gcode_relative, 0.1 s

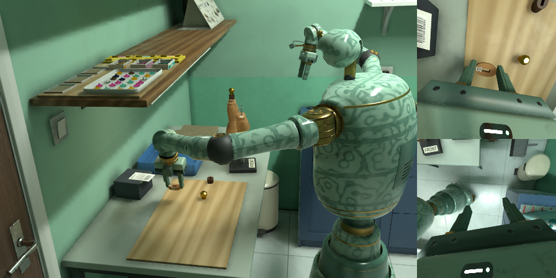R 481 -434 322, 11 23 -97, 70 -71 -9, 70. L 562 411 80, 11 -22 -97, -91 -42 0, 45. Base. Camera -478 1397 843, 61 -70 -38, -77 -64 -5

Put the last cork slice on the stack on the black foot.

T2 G91 G1 X-0.4 Y-19.1 Z15.4 A0.3 B0.0 C4.6 S40.2
